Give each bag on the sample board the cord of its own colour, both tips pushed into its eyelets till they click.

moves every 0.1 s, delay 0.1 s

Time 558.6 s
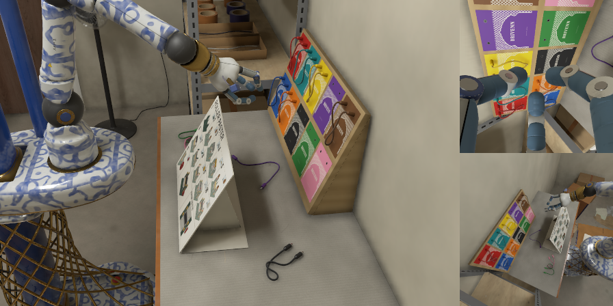C534 R516643537572562532431566530022t500481647i516510647m484509646e398573537

B496484500
B498491500
hold
hold
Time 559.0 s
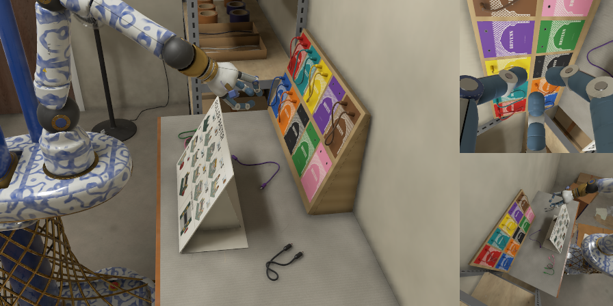C534 R515643531572561532431566530022t500481647i516510647m484509646e397573530

hold
hold
hold
R503501499498499500500
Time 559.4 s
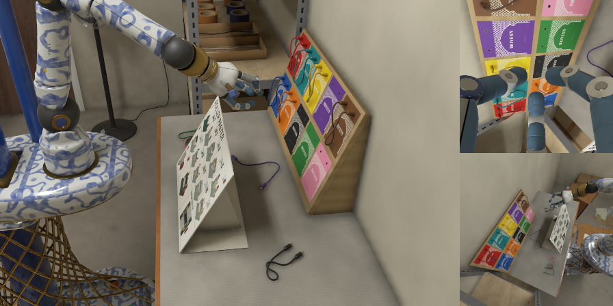C534 R515643531572561532431566530022t500481647i516510647m484509646e397573530

R510503496495497500500
R518505493492495500500
R524510490489492500500e529508504
R529516486486490501500e537512501
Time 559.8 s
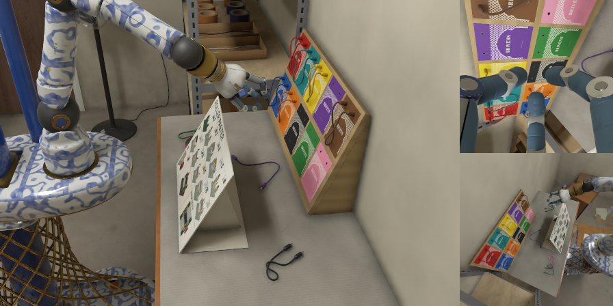C534 R521645529570565530429568519022t500481647i516510647m484509646e402574532

R533523481484488502500e545517499
R536532478484486502500e550523494
R536541472485484503500e553530485
R533549465487483504500e554537476
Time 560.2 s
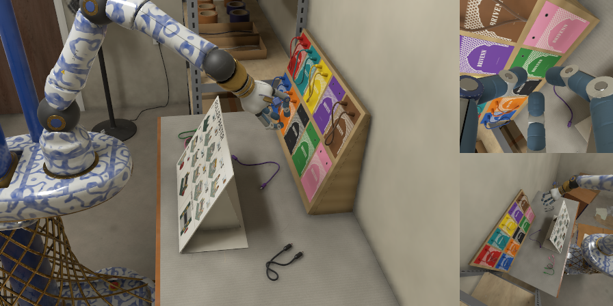C534 R535657520562574527426566488022t500481647i516510647m484509646e422582531

R528556460489483504500e550543468
R522561456491483504500e544548460
R514562452494484503500e536552454
R507561449497486502500e526553451
